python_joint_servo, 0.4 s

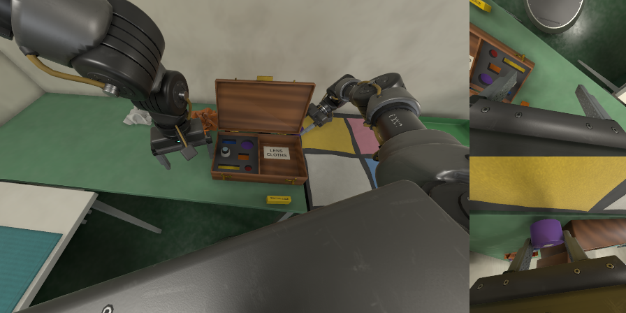R joints 82 44 -135 33 -37 84 15, 555 -486 48, -5 74 -67, -100 -6 0, 55. L joints 138 -3 -125 121 -36 25 -149, 386 29 246, 0 0 -100, 0 100 0, 110. Torso joints 729. Base. Camera 119 -21 613, 54 -17 -83, -29 -96 0
right.servo_j([1.426, 0.760, -2.361, 0.584, -0.651, 1.461, 0.259])
right.gripper.move(0.055)
left.servo_j([2.411, -0.045, -2.177, 2.117, -0.624, 0.438, -2.602])
left.gripper.move(0.110)
torso.move(0.729)
base.move(0.000, 0.000, 0.000)

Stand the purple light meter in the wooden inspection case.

right.servo_j([1.483, 1.061, -2.054, 0.908, -0.882, 1.122, 0.272])
right.gripper.move(0.045)
